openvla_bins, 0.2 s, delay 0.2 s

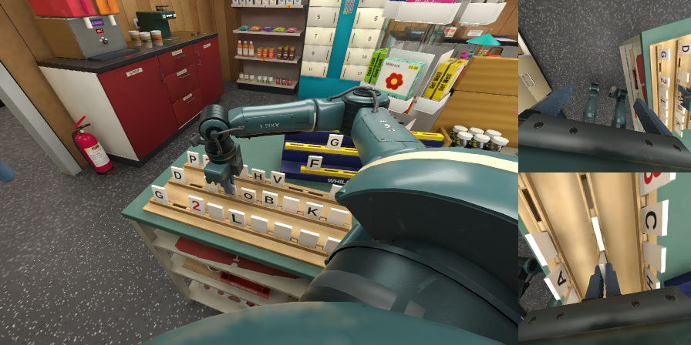R -83 42 570, 4 68 73, 32 -70 64, 6. L -363 25 222, 0 75 66, 73 -45 51, 110. Base. Head -43 41. Camera 472, 0 -75 -66

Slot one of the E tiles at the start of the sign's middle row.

130 109 113 127 128 128 0 128 128 128 128 128 128 255 128 128 128 128 128
